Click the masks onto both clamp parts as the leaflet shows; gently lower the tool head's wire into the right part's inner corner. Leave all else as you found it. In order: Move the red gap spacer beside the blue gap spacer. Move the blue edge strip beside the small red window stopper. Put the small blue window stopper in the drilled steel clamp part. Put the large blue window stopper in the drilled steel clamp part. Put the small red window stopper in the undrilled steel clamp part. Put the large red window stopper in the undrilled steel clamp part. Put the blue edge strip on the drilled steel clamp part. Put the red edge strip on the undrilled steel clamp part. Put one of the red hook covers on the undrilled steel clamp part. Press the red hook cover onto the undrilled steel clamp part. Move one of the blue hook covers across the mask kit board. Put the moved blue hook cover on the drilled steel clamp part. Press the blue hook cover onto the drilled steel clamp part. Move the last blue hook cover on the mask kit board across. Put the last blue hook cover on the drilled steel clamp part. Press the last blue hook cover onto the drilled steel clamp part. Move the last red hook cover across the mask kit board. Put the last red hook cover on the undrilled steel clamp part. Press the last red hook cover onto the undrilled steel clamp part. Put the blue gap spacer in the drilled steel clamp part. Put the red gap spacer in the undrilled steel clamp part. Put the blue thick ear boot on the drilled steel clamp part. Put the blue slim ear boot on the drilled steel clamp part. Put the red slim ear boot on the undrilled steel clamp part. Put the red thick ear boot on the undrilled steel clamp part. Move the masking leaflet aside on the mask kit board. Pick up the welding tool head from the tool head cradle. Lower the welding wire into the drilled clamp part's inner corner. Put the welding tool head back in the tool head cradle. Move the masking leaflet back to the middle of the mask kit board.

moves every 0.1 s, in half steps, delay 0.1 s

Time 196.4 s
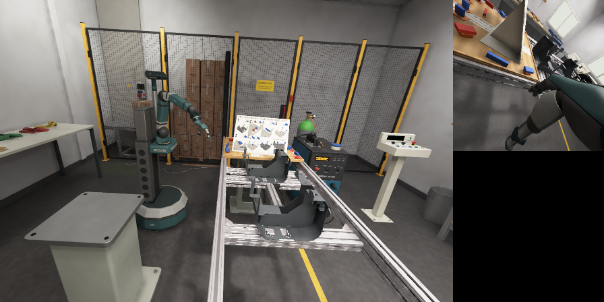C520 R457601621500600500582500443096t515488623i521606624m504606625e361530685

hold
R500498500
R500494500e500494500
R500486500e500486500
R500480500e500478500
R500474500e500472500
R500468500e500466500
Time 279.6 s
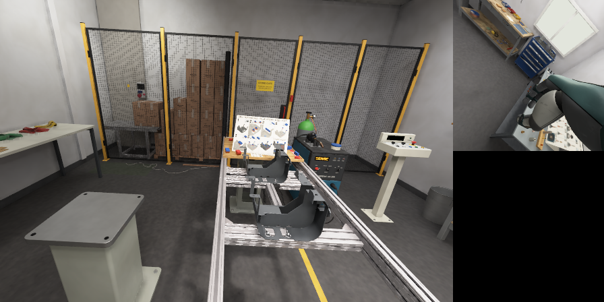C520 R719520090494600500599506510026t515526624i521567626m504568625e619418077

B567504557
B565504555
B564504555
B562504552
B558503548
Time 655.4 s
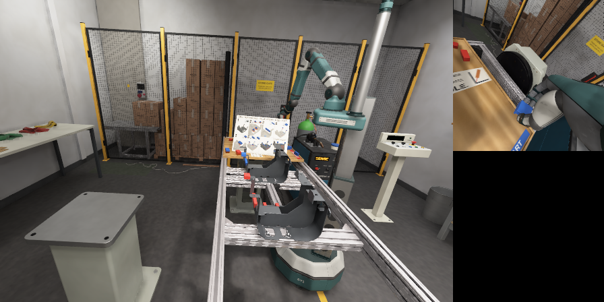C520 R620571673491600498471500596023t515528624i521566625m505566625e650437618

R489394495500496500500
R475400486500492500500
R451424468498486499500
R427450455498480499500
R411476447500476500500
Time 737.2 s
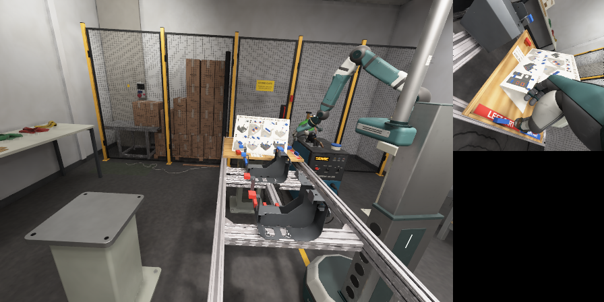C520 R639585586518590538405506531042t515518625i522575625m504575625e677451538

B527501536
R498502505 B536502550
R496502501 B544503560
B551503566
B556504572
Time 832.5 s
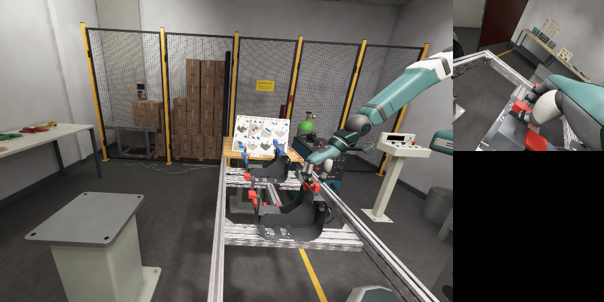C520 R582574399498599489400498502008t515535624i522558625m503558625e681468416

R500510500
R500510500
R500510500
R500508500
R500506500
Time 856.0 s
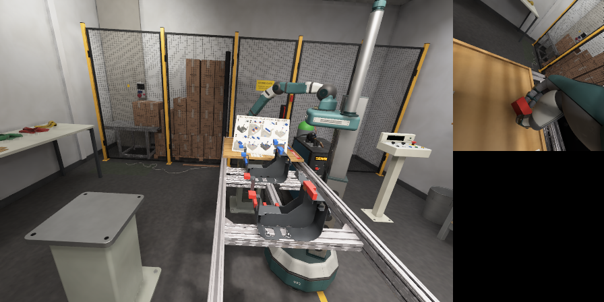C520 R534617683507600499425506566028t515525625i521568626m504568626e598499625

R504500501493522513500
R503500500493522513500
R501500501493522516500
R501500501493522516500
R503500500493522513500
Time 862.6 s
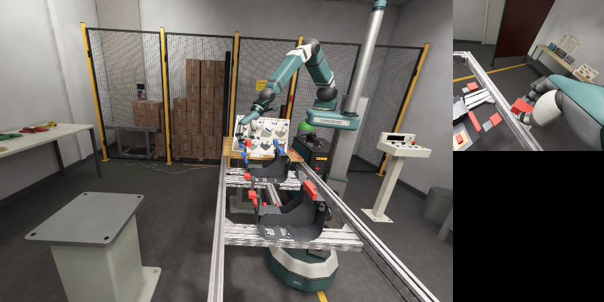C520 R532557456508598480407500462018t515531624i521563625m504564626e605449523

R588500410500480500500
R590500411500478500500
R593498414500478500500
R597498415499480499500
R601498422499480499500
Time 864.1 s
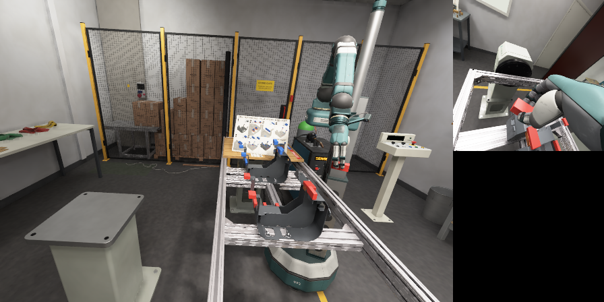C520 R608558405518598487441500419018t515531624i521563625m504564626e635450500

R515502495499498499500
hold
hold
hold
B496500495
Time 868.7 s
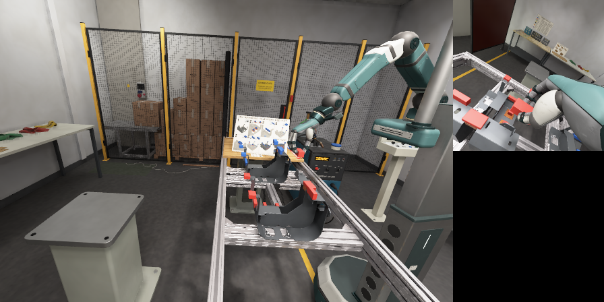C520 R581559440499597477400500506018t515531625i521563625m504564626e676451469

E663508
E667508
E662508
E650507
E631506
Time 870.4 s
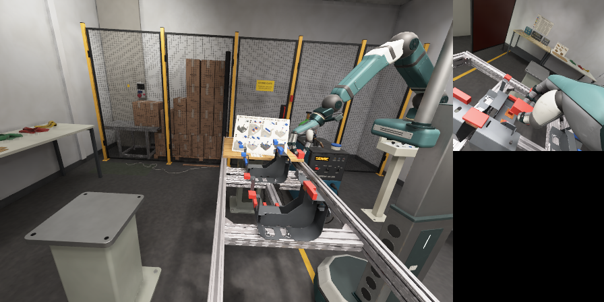C520 R582563440499597477400500505018t515531625i521563625m504564626e675452469

R514552497
R512542497
R510528499500498500500
R504514500
hold
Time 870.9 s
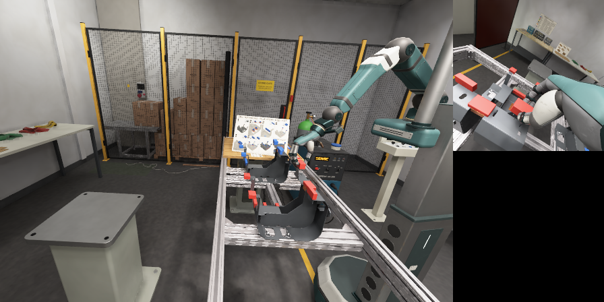C520 R584572439499598478400500503018t515531625i521563625m504564626e672457468

hold
hold
R502500502
R502506502498500502500
R502510502498502502500
R500510502
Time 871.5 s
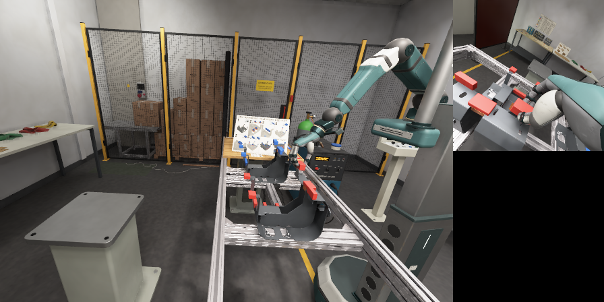C520 R584574439498597478400499504018t515531625i521563625m504564626e671458468

R500508502
R500506500
R502506500
R502506500
R500508500
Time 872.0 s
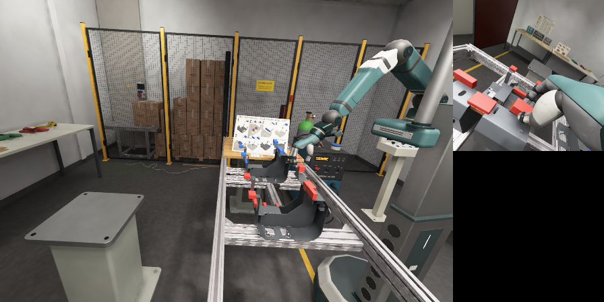C520 R585576439498597478400499504018t515531625i521563625m504564626e671459467

R500508500
R500508500
R500508500
R500510500
R500510500
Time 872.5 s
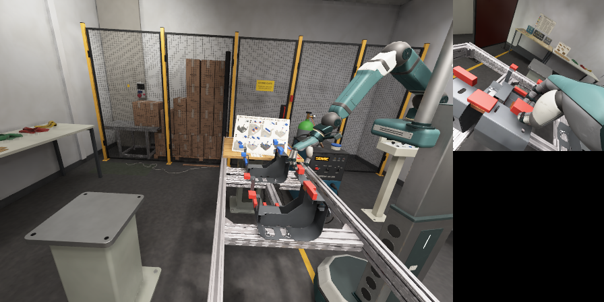C520 R584578439498597478400499504018t515531625i521563625m504564626e669461467

R502508500
R502506502
R502506502
R500506500
R500506500
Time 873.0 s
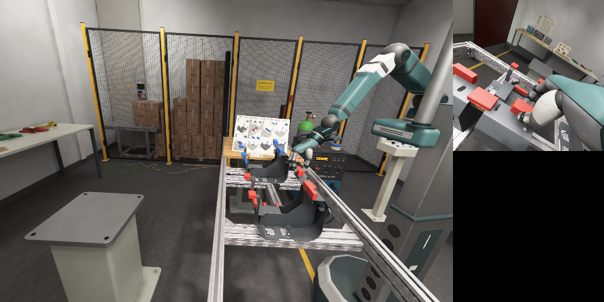C520 R584580439498597478400499504018t515530625i521563625m504563625e669462467

R502506502
hold
R502508500
hold
R500500500
hold
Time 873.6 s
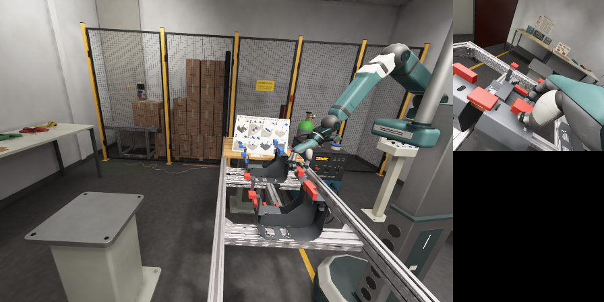C520 R584580439498597478400499504018t515531625i521563625m504563625e669462467

hold
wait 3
R502506502
R502510502
R502514500
R502518500
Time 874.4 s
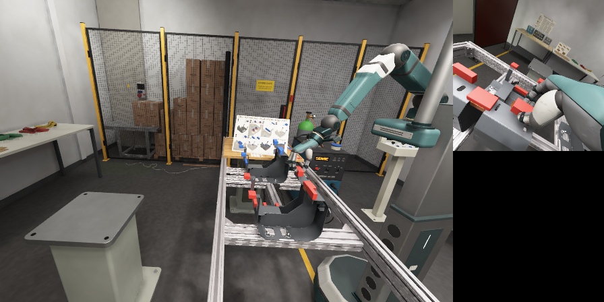C520 R584580439498597478400499504017t515531625i521563625m504563625e669462467

R502520500t500520493i500488497m501492497
R502522500
Rt502521493i499487496m500494498
hold
R502510502
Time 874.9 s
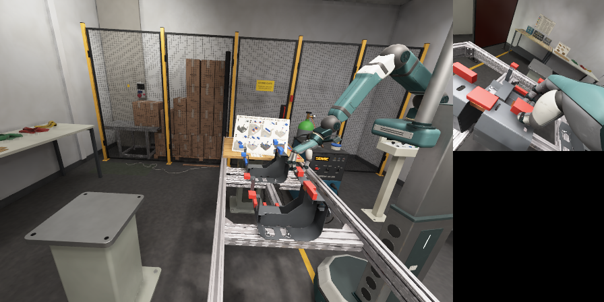C520 R584581439497597477400498504017t516530624i521563625m504563625e668463467

R502502502
R502500502
hold
hold
Rt501511497i500493498m500496499
Rt500499500i500499500m500499500
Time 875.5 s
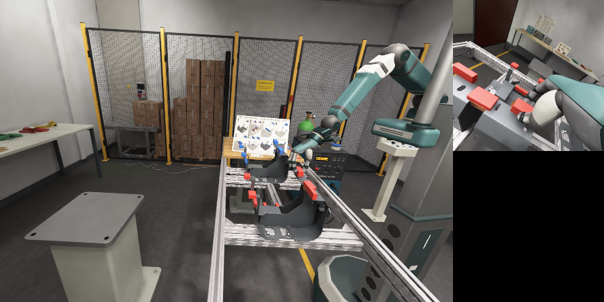C520 R584580439498597478400499504019t516530625i521564626m504564626e669462467

Rt500498500i500502500m500502500
Rt500496500i500504500m500504500
R502502500t500492500i500508500m500508500
Rt500493500i500508500m500508500
Rt500496500i500504500m500504500
hold
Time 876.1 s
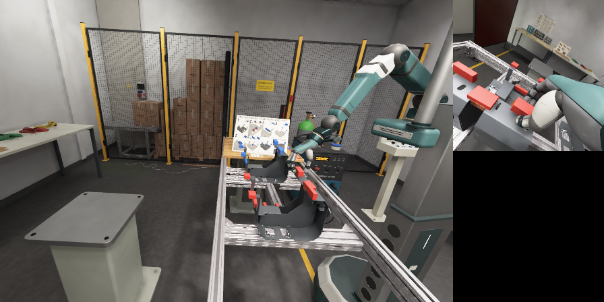C520 R584581439498597478400499504035t515522625i521572626m504572626e669462467

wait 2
R500486504
R501460508
R502446536500508496500
R504454580497518492500
R504468612497526492500
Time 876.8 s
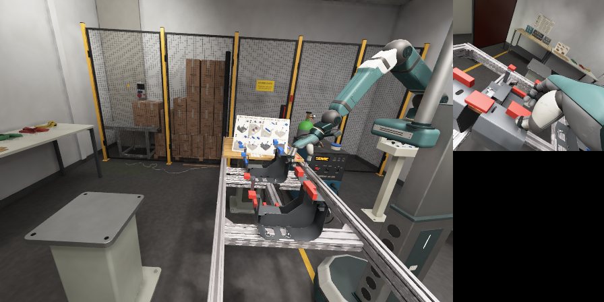C520 R585573445499597477400501508035t515522625i521572626m504572626e672455472

R505482622497528490500
R505486626497528490500
R505486626497530490500
R509488628495530490500
R515488629495530490500
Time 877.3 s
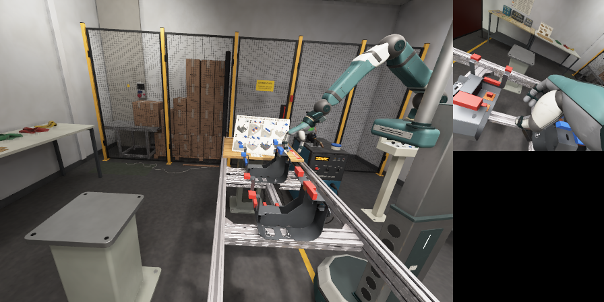C520 R586568476500596474406509534035t515522625i521572626m504572626e674450486

R523488628495530492500
R531486625495530492500
R539486625495530490500
R543486624495530490500
R545486622495530492500
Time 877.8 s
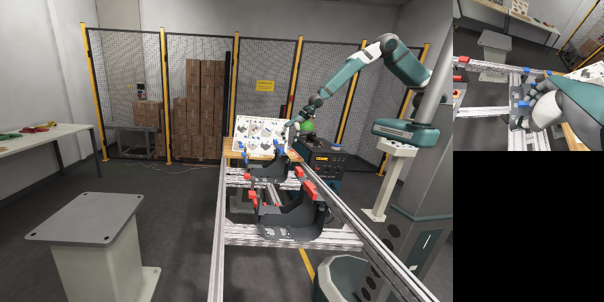C520 R594564509500595469421519558035t515522625i521572626m504572626e680445500

R549486620495532492500
R554486617493532493500
R562486614493532493500
R570486609493532493500
R575486605493532493500
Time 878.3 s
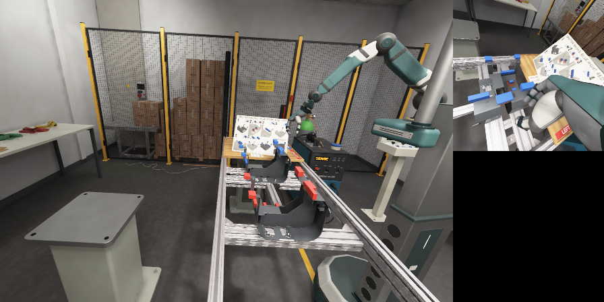C520 R608560539495593464443527578035t515522625i521572626m504572626e688442512

R579486602493532493500
R581486602493534493500
R585486598491534493500
R590486593491534493500
R597486586491534495500
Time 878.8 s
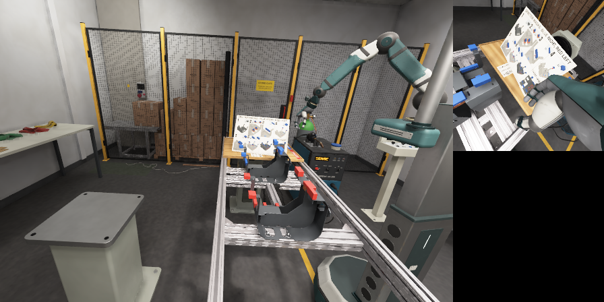C520 R629556564489591459472537589035t515522625i521572626m504572626e698438522

R603486580491536495500
R606484573491534495500
R608484571491534495500
R611486567491536495500
R615486562489538495500
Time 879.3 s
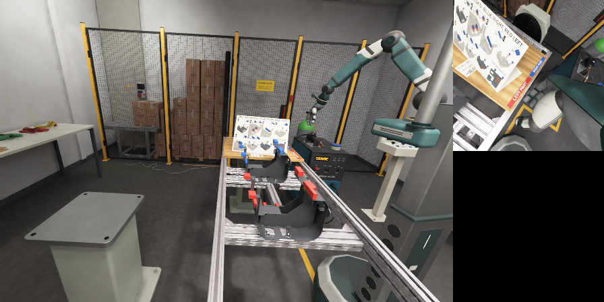C520 R656552584479588457503544590035t515522625i521572626m504572626e711435528

R618484554489538495500
R621484546490536497500
R625484537490536497500
R626484533490538497500
R625484527490540497500
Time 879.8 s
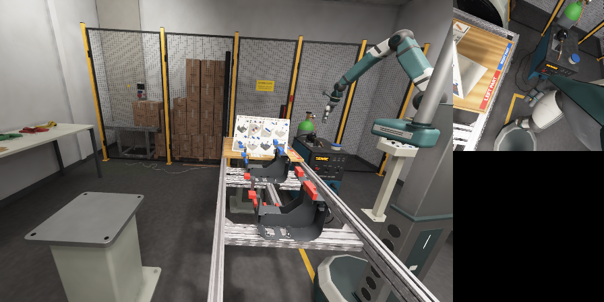C520 R687548596466585459535552578035t515522625i521572626m504572626e725432531

R627484521490540497500
R628484511488538497500
R627484503488540499500
R624484497488540499500
R624484491488540499500
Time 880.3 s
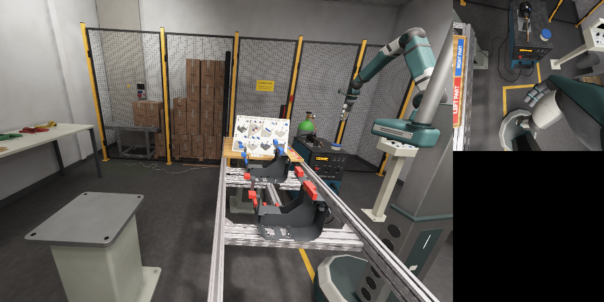C520 R717544600454582465559557557035t515522625i521572626m504572626e736430530

R610486491490536499500
R588488491492528501500
R556492494494518501500
R524498500498508500500
hold
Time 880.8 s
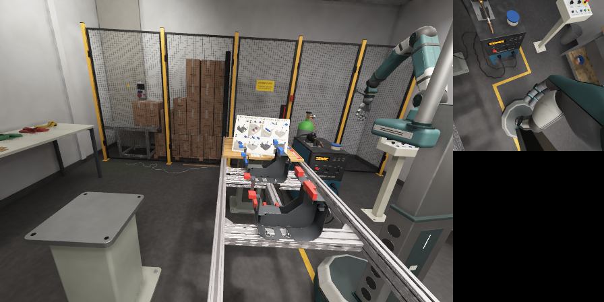C520 R743540597445579473573561531035t515522625i521572626m504572626e746428528

R498500500
hold
hold
hold
B505500505
B513500514
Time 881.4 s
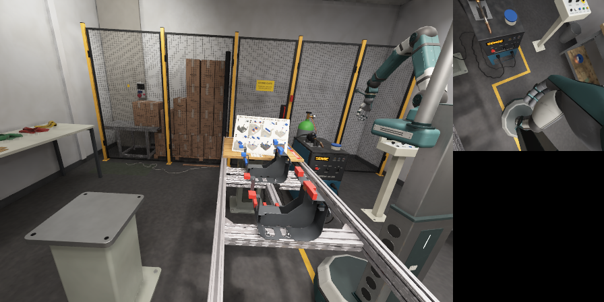C520 R743540598445579473573561532035t515522625i521572626m504572626e745428529

B522501525
R497502506 B530501535
B539502544
R496500502 B547502552
R496502502 B554503559
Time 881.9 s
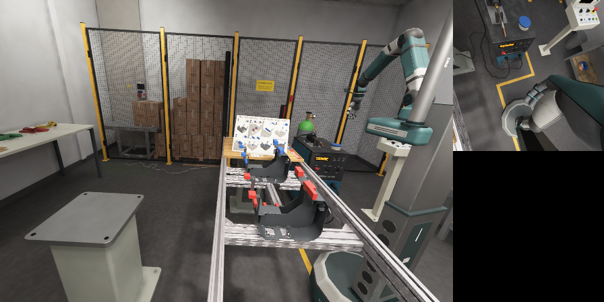C520 R723540611449579467568561541035t515522625i521572626m504572626e733428545

B559503566
B563504571
B567505576
B570505579
B571505579
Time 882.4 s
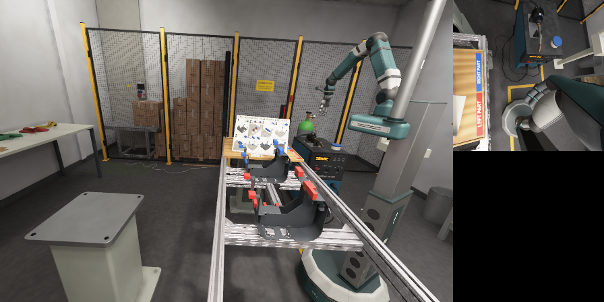C520 R677540633459579454555561557035t515522625i521572626m504572626e702428572

B570505578
R499498497 B568505577
B565505573
B562505569
B558504563
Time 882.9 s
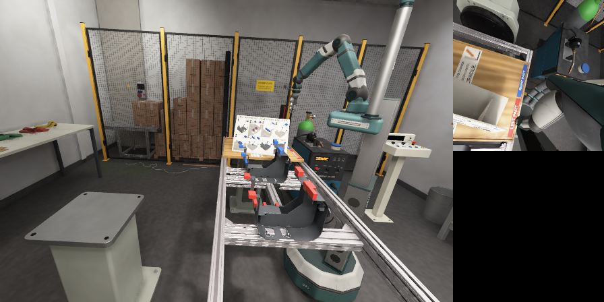C520 R626540641473579445538561569035t515522625i521572626m504572626e671428588

B551503555
B544503548
R504498498 B536502541
R504498498 B528502530
R504500501 B519501520
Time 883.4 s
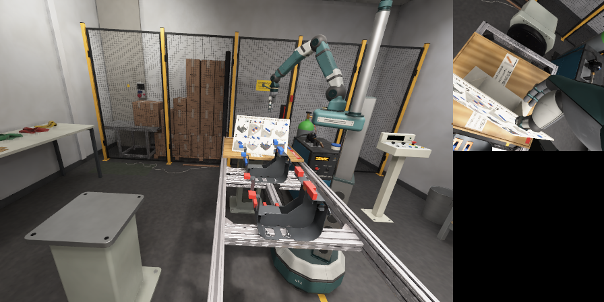C520 R584540638485579441523561576035t515522625i521572626m504572626e638428596

B509501509
R506498500
hold
hold
hold
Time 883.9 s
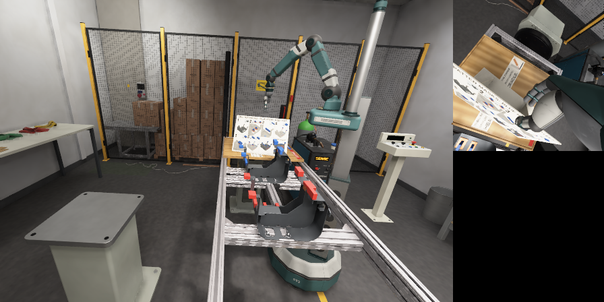C520 R580540638486579440521561576035t515522625i521572626m504572626e635428596

hold
hold
hold
hold
hold
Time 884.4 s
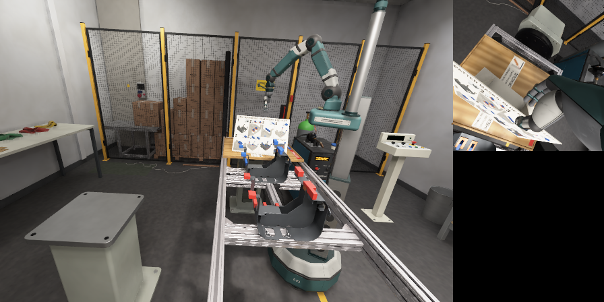C520 R579540637487579440521561576035t515522625i521572626m504572626e635428596

B500500500 E498500
E485500
E461499
E430498
E400497
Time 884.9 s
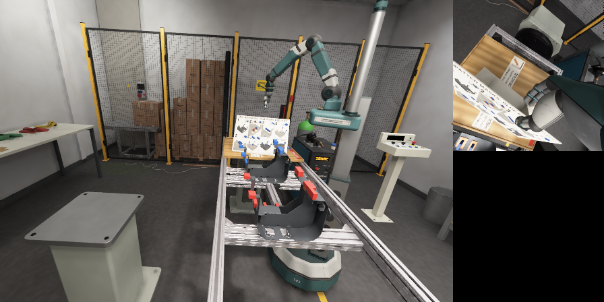C520 R579540637487579440521561576035t515522625i521572626m504572626e635428596

E373497
E353496
E341496
E337496
E343496
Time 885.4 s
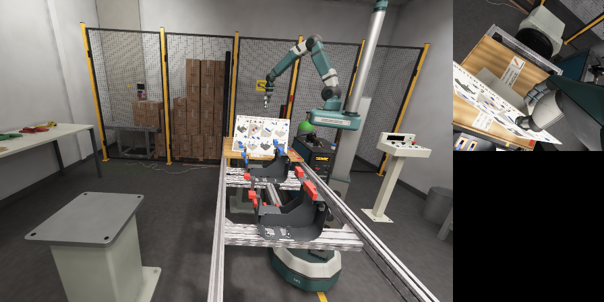C520 R579540637487579440521561576035t515522625i521572626m504572626e635428596

E356496
E377497
E404497
E436498
hold
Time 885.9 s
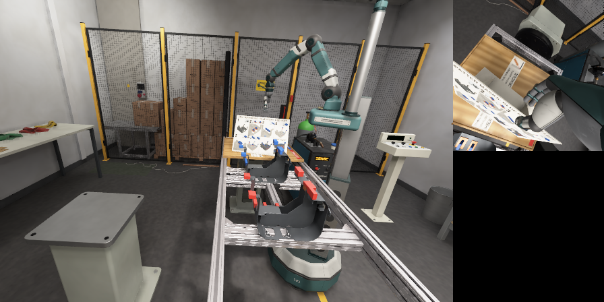C520 R579540637487579440521561576035t515522625i521572626m504572626e635428596

hold
hold
hold
hold
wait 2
R493516501t500495500i500505500m500505500
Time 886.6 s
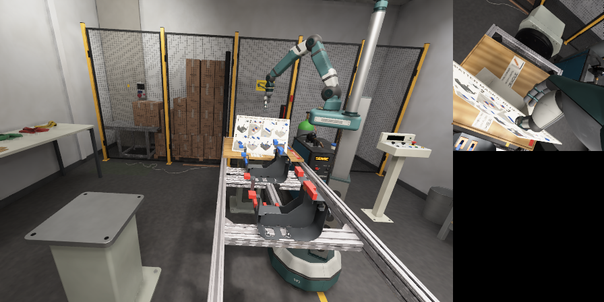C520 R579540637487579440521561576035t515522625i521572626m504572626e635428596

R487532504
R486536506
R487528504500498500500
R493516501
hold
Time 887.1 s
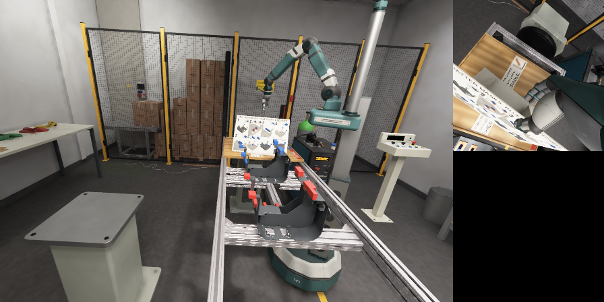C520 R576547638488579440520561576044t515517625i521577626m504577626e631432600

hold
hold
R499506496t500507500i500494500m500494500
R497516489
R497524483501498501500i500494500
